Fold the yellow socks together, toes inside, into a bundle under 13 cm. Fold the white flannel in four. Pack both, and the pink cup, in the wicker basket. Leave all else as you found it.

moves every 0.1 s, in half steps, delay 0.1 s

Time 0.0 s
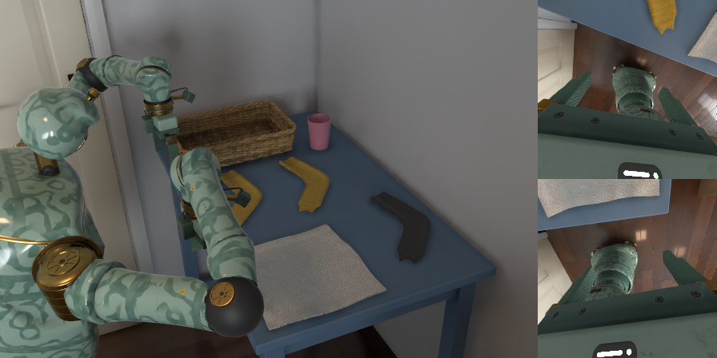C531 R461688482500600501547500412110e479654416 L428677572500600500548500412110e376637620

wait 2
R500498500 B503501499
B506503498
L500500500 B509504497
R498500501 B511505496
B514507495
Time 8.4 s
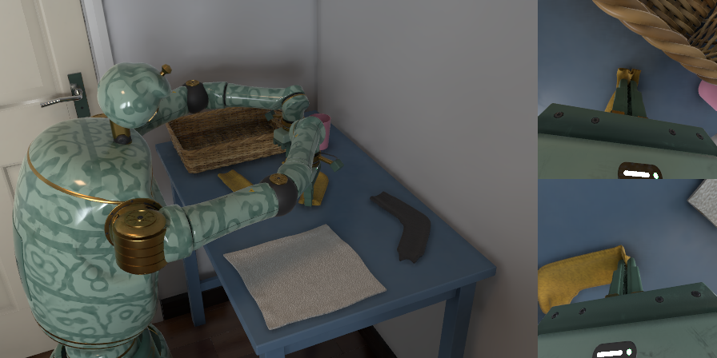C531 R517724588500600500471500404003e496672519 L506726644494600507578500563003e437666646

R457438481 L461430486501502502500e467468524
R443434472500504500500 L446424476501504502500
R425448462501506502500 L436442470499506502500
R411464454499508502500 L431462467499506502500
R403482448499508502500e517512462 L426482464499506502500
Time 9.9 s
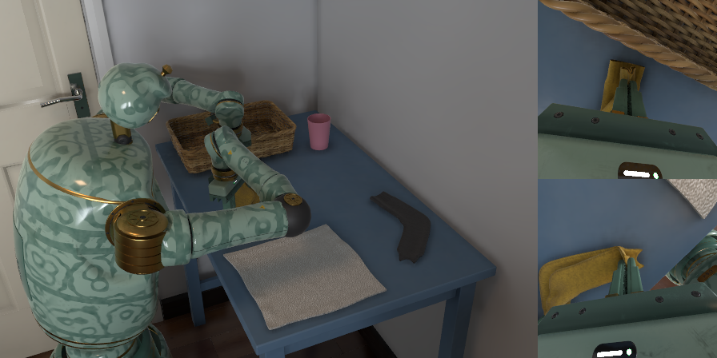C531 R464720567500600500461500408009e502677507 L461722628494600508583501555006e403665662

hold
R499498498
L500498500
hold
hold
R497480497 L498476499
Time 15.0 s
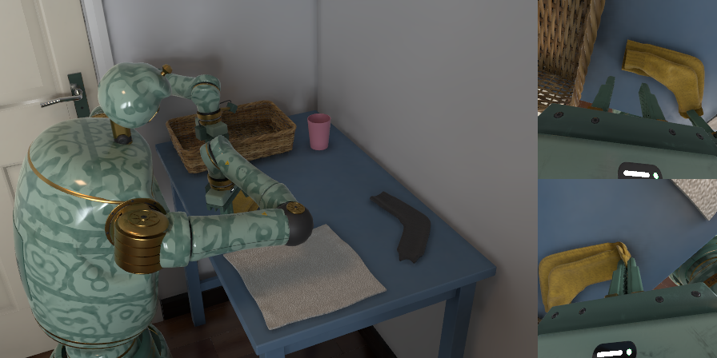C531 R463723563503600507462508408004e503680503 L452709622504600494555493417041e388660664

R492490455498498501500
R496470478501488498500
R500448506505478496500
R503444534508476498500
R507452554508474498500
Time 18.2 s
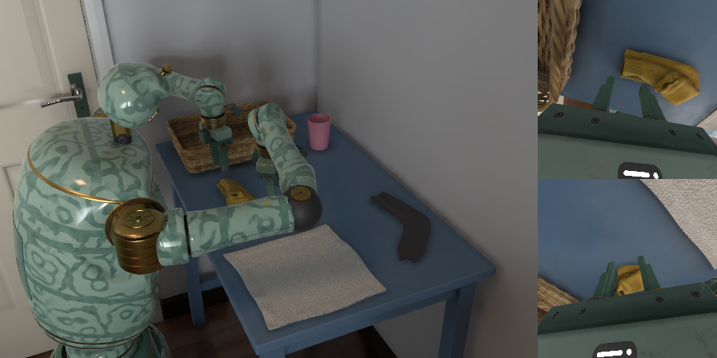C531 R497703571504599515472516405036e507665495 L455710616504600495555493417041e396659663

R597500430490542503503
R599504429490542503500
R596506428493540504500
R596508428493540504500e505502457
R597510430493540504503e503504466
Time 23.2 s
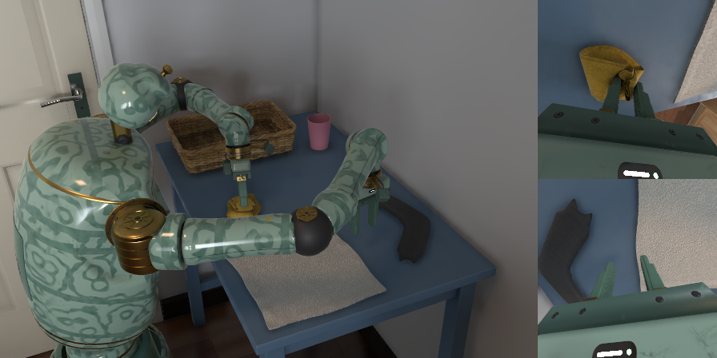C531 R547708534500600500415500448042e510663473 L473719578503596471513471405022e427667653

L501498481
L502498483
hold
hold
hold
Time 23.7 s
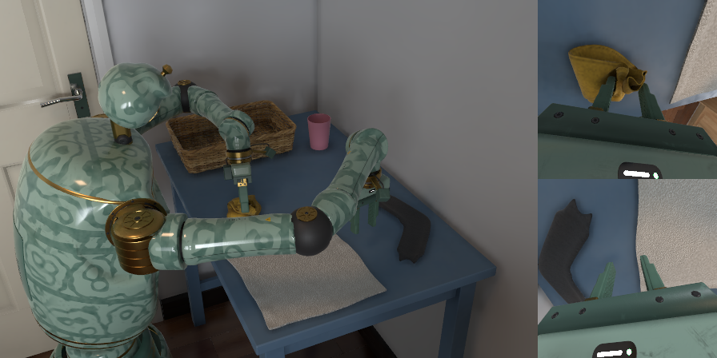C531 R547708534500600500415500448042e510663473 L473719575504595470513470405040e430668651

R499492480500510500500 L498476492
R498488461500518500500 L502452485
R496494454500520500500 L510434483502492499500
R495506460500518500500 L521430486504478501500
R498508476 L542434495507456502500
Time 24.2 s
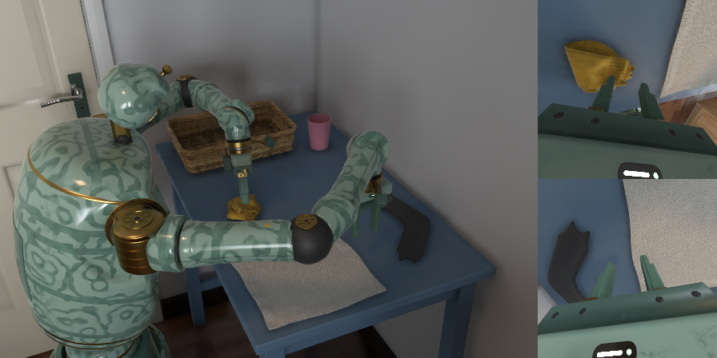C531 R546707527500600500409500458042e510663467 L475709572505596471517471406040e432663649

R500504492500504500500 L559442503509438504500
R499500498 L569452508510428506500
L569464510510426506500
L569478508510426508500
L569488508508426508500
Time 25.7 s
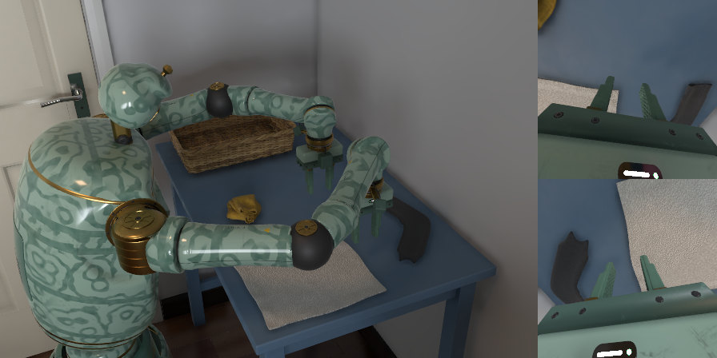C531 R546708525500600500408500461042e510664464 L524709578499600500592501538043e459655612

hold
hold
L500500500 B500499500
B498492500
B496479500
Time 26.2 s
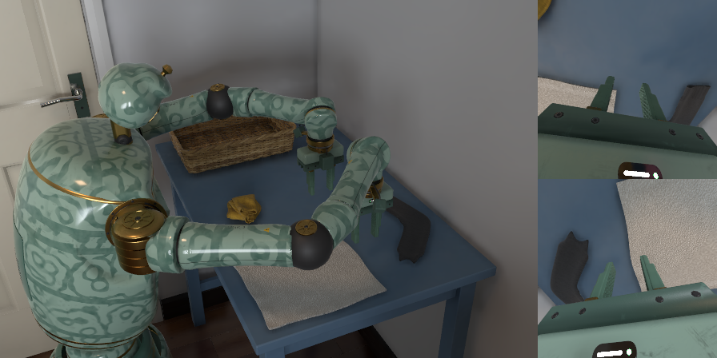C531 R546708525500600500408500461042e510664464 L524709578500600500592500539043e460656612

B493467500
B492460500
B492461500
B493467500
B495479500
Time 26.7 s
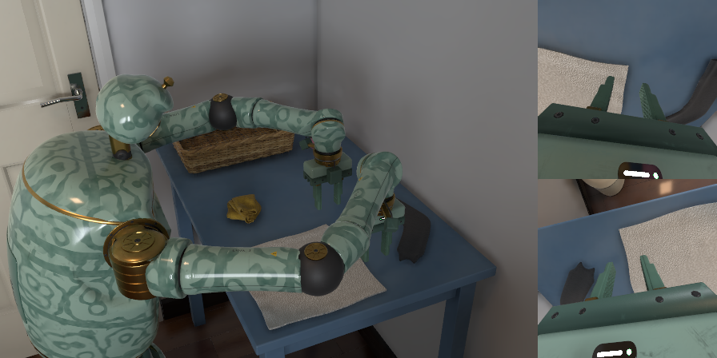C531 R550708506500600500408500461042e513664447 L528709559500600500592500539043e463656595

hold
hold
hold
hold
hold
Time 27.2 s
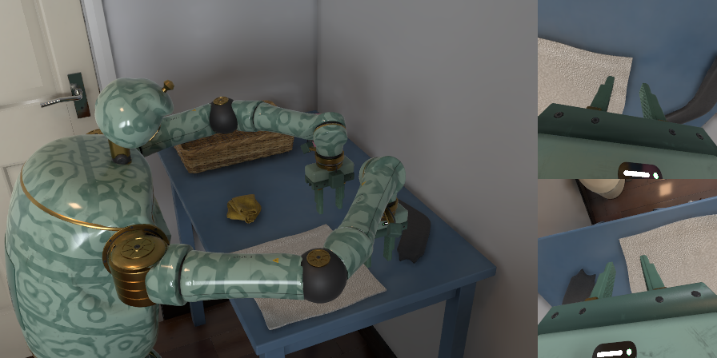C531 R550708503500600500408500461042e514664442 L528709556500600500592500539043e464656590

L498498501
hold
hold
hold
R498526499 L495526497
R497554497 L491554496
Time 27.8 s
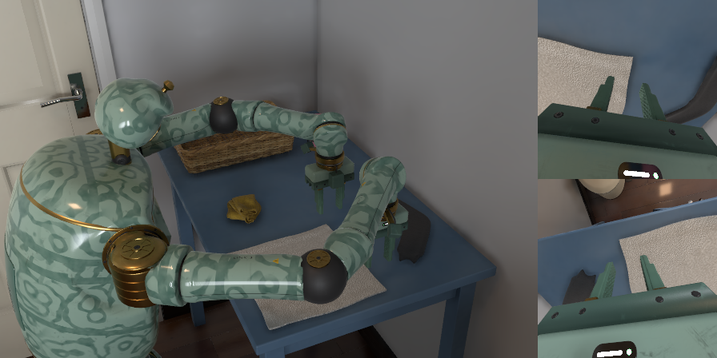C531 R550708503500600500408500461042e514664442 L528709556500600500592500539043e464656590

R497566497500498500500 L491564496
R497558497 L493558498500498500500
R498548499 L493550498
R498538499500500500494 L496540499500500500494
R496522499 L498522499
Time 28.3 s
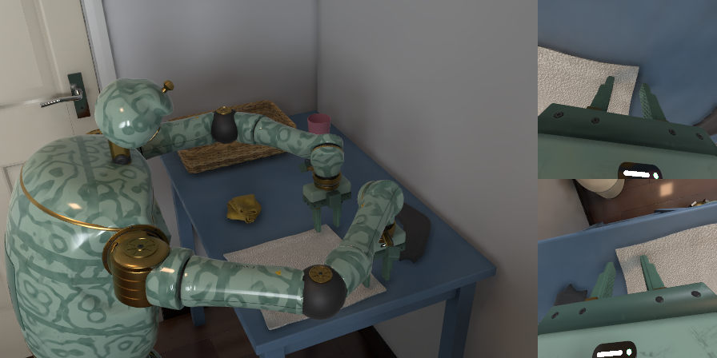C531 R550722502500600500408500461042e513672440 L526724555500600500592500540043e463665592

R493508498500500500494 L493508498
R491508496 L491508496
R491508496500500500494 L491506496
R488506495 L491506496500500500494
R488506495500500500494 L489506497
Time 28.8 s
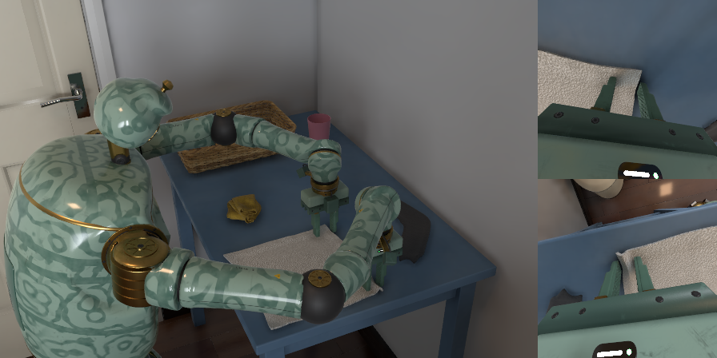C531 R548724502500600500408500460023e513673439 L525726555500600500592500539036e463666593

R488506493 L489506497502500499494
R490506492500500500494 L488506495
R490506494 L488506495500500500494
R490506494501500502497 L489506497
L493506498500500500494
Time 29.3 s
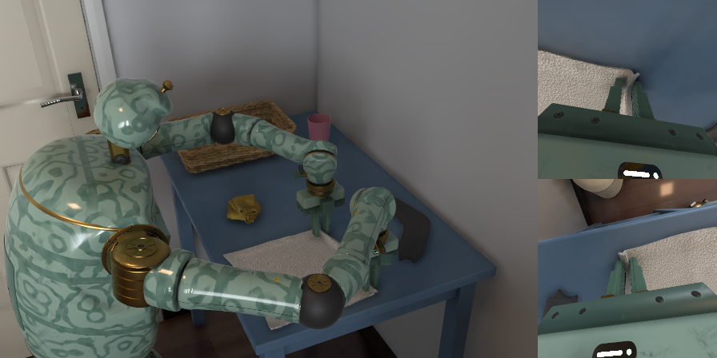C531 R546724501501600500408501460011e512673437 L522726554500600500592500539018e462666595

R495506497498500501497
L500506500500500500496
hold
L500506500500500500497
R498500499501500502500 L498500501
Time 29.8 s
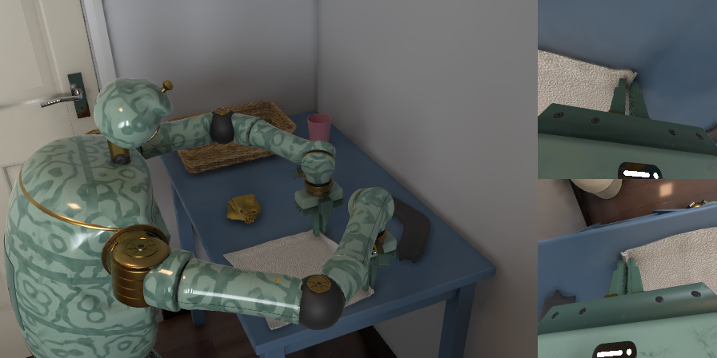C531 R545724500501600500408501460004e512673436 L521726553500600500592500539007e462666595

R493480496 L493480498501500502500
R485456492499500504500 L484456494499500504500
R469432486497500505500 L469432486498500507500
R453424482496500507500 L453422482498500507490
R441430475496500507500 L439430475498500507500
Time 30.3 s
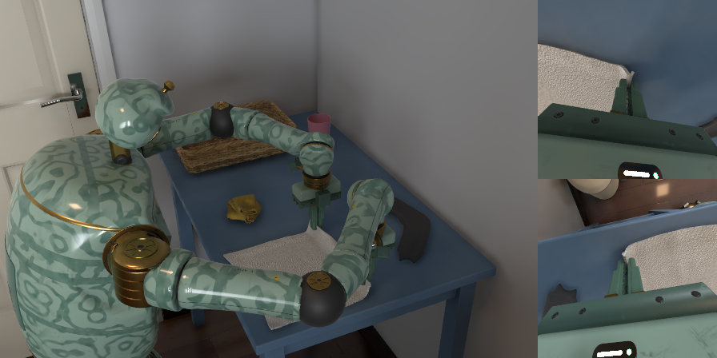C531 R542716499498600499408498460004e512669434 L518718552498600499592503540004e462661596

R431442469496500509500e491478467 L430444471498500507500e487476520
R422458465496502509500 L421458468496500509500e489490520
R415472463496500509500 L414472466496500509500
R413488462496500507500 L411490464498500509500
R410504460496500509500 L411508462498500509500
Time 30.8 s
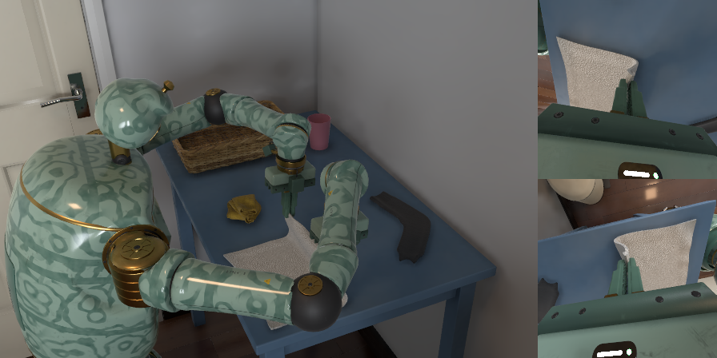C531 R524703491492600497409492460004e509663425 L500704544493600496592508539004e458655602

R415524463496500509500 L416526465496500509500
R422542465494500510500 L423542467496500509500
R434560472494500510500 L435560474497500511500
R448570477496500509500 L449570479496500509500
R467564484498500509500 L467566486496500507500
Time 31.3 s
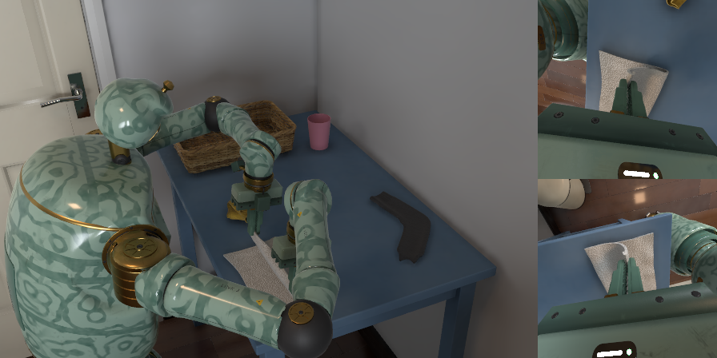C531 R503711482486599493409485461004e505669415 L479712535486599494591515539004e457663604

R481548493498500507524 L481548493497500505524
R491524496 L491524498
hold
hold
hold
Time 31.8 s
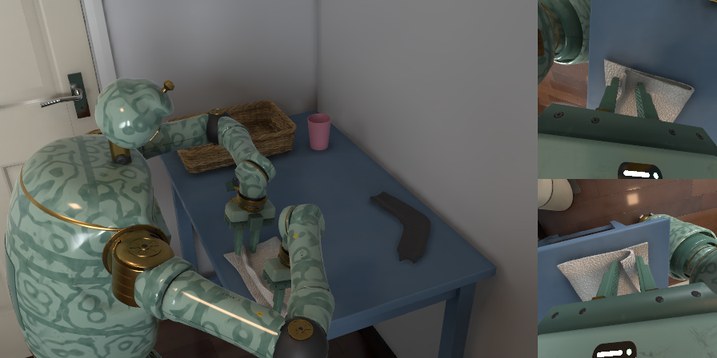C531 R498721480482598492410480461028e503675413 L475723533482598492590519539028e457671605

hold
hold
hold
R496476499 L495476497e501494498
R493452496499498498500 L491452498500502500500
R491440496501486498500 L486438504500512500500
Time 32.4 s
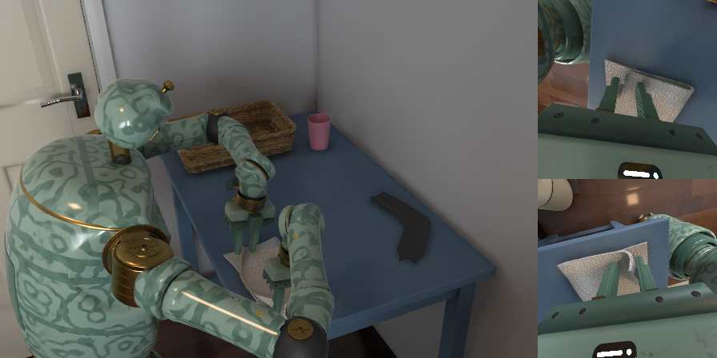C531 R498719480482598492410480461028e504674413 L474721533482598492590520539028e457671605

R495442497503470495503 L487434514502526499507
R504458499504450493500 L490440530501546498500
R510476499506436492503 L491448544501564498505
R513488501508430492500 L493456552501572498500
R515494502511428493500 L494460554499574498505
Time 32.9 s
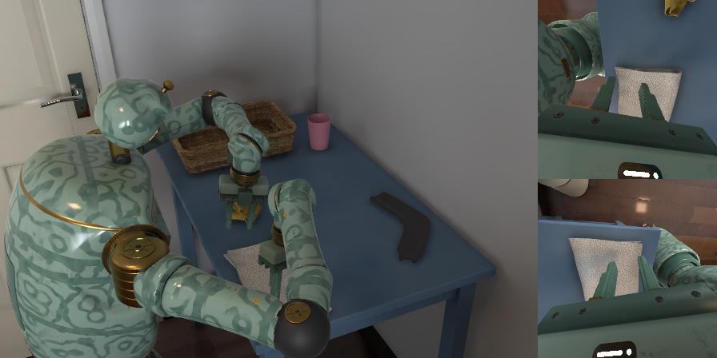C531 R498707480490599491428486433034e504665414 L472705539482598498598518508040e455656607

R515498502513428494500 L494460554499574498500
R515498502513426494505 L494460554499574496505
R515500502514426496500 L495460551499574496500
R515502502512428499500 L494460554499574498504
R515504502513430501500 L495462551499572498500
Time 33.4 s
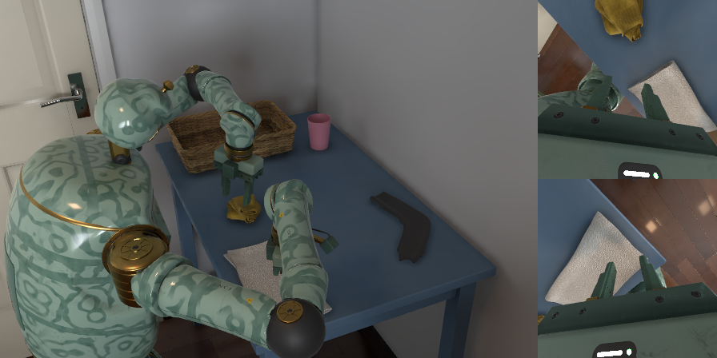C531 R503707480500600499486499401039e502662410 L471695553488599508582514444050e445642614

R513504503513434503503 L494464547499566498500
R509504502511448503500 L496470538499554498500
R506502500506464500500 L497480526500538500500
R504500499502482499500 L497490513500520500500
L499496504500506500503
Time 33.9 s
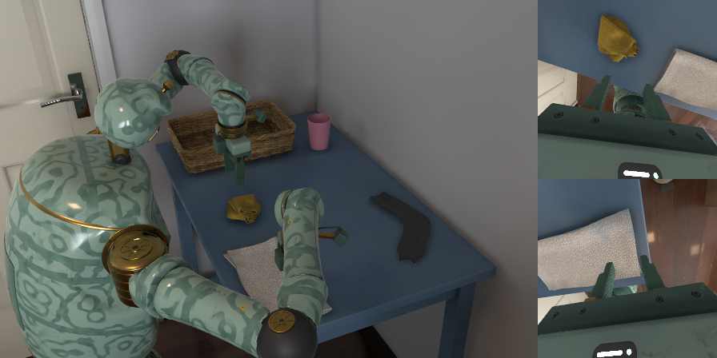C531 R506708481497600508537508407042e499663406 L470687564495599511542512410054e434634620

R500498500500500500500
hold
hold
R498500499
hold
hold
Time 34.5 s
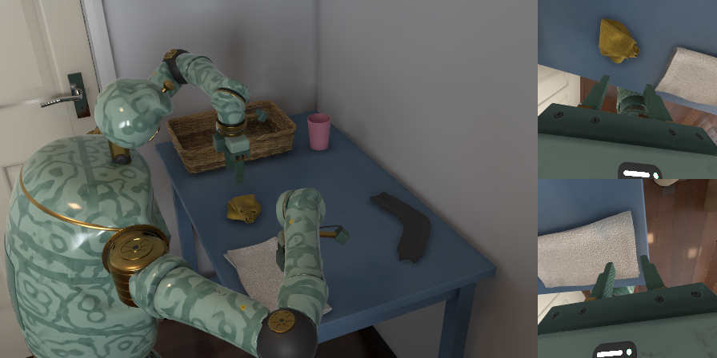C531 R506708481497600508539508408042e499662405 L470686565496599511539512409057e434634620

hold
R498526501
R498552499
R498562499
R498556499
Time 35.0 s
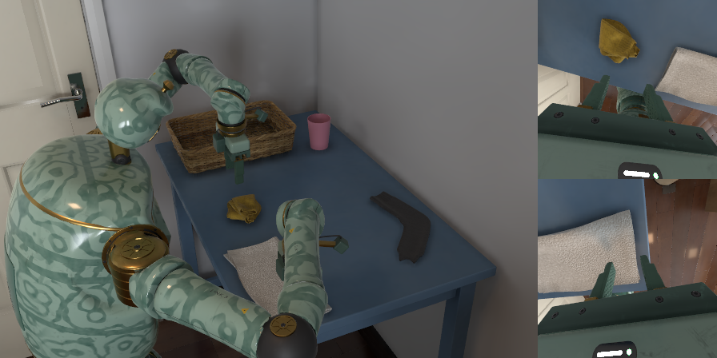C531 R506715480497600508539508408042e499665405 L470686565496599511539512409057e434634620

R498550501
R500538500502500499494
R499522502
R497506505500500500494
R496506507498500501494
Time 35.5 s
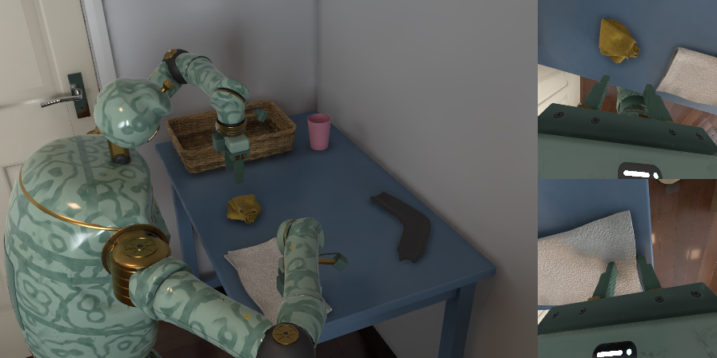C531 R506724481497600509539509408034e498670405 L470686565496599511539512409057e434634620

R496506507498500501494
R494506508500500500494
R494506510500500500494
R494506510498500501494
R495506512498500501494
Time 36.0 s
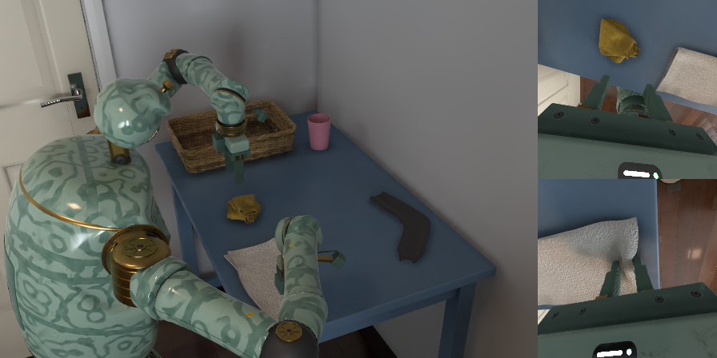C531 R505724483497600509539509408018e500670406 L470686565496599511539512409057e434634620

R494506510500500500494
R494506510
R495508505498498501495
hold
hold
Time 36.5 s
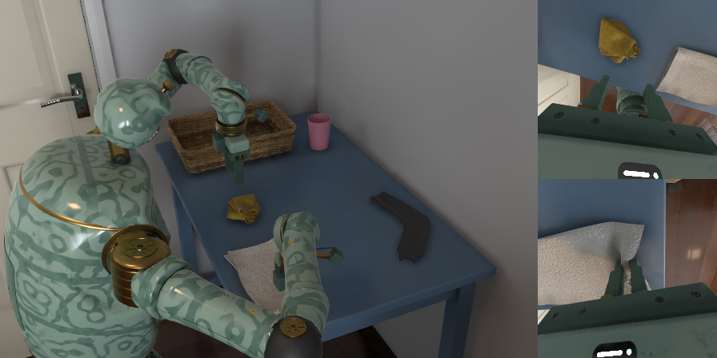C531 R504724485497600508540509409011e501670409 L470686565496599511539512409057e434634620

R498508501500500500500
R497502503500500500494
R496482507501500502500
R494456514502500501495
R487432528504500501500
R479420543505500503500
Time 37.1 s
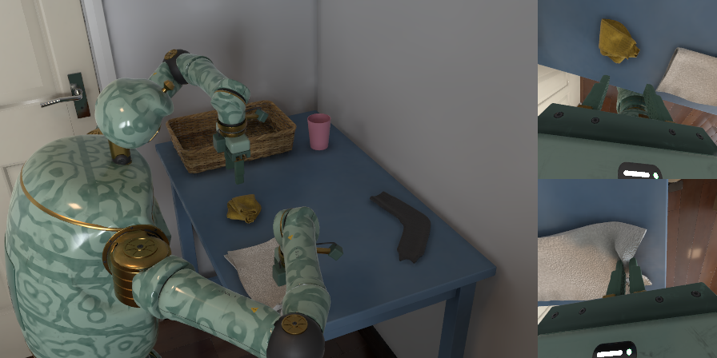C531 R503718487496599510539510409008e503667411 L470686565495599511539512409057e434634620

R475426559505500503500
R470436571505500503500
R463452578505500503500
R461468585507500502500e530498587
R460484590507500502500e526508595
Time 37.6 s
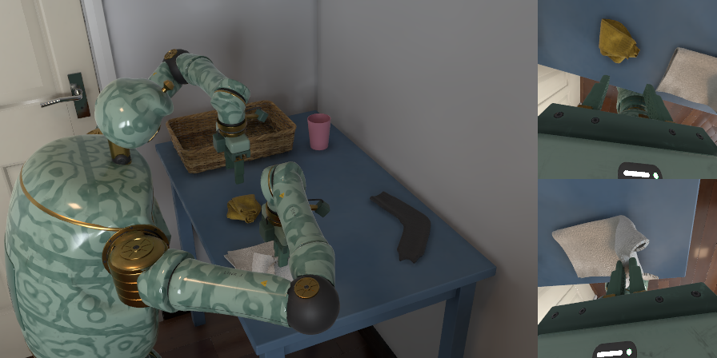C531 R496702503494599513539514409008e510661425 L470686565496599511539512409057e434634620

R460500590507500502500
R462522587507500502500
R464540582509500502500
R469560569509500504500
R476572554509500504500
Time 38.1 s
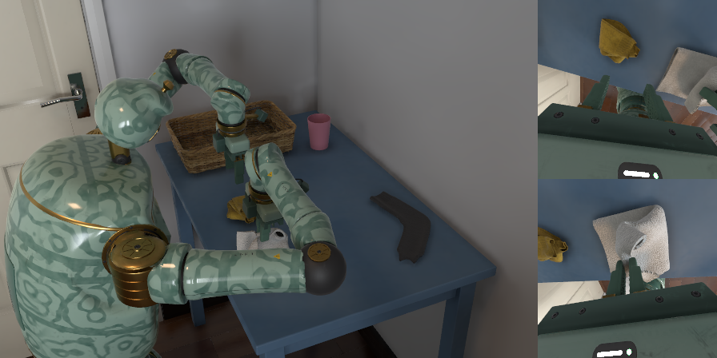C531 R486704526492598518539519410008e514665450 L470686565496599511539512409057e434634620

R482570534
R490554517504500501522
R496530507
hold
hold
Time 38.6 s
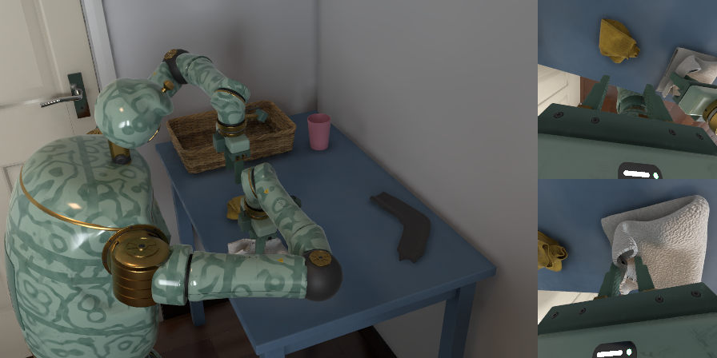C531 R483719535490597522538524411030e514676456 L470686565496599511539512409057e434634620

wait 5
R499500498
hold
hold
hold
R496474507
R494448510500500500507
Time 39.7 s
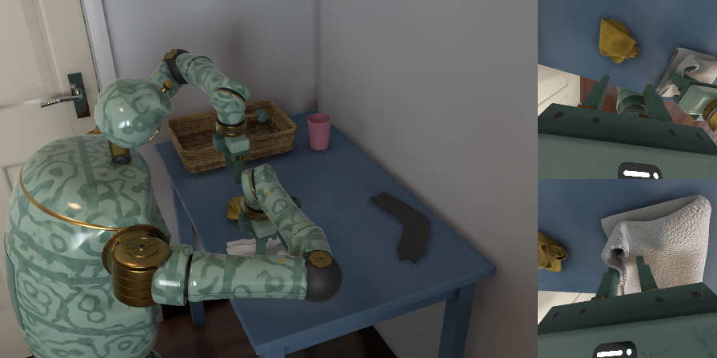C531 R483719535490597522538524411030e514675456 L470686565496599511539512409057e434634620

R503434495498500499500
R516436469496500499513e502462479 L499500496
R533448433493500498500e503466441 L508508477e523510487
R549462406491500496514e498466409 L519516455
R557468391490500494500e490466395 L530526429
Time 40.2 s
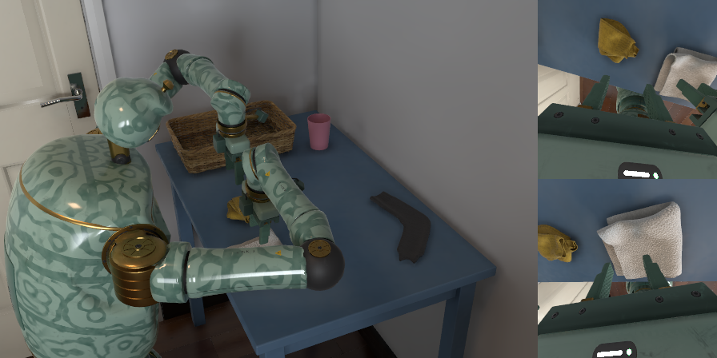C531 R486705529491598520538522410050e514666451 L470687563496599511539512409057e436634619

R556468387488500495514e481466393 L536534411
R556470385486500495500e473468395 L540540402
R556470387486500495513 L543540399
R556470387488500495500 L542540397
R556470387488500495513 L542540397
